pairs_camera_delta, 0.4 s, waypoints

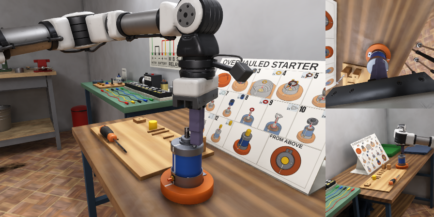R 67 58 443, 2 97 24, -51 22 -83, 0. Camera 298, -2 -97 -25

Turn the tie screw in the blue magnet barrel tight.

position x=+0 y=+13 z=+4 rotation rx=+0.0 ry=+0.2 rz=+0.0
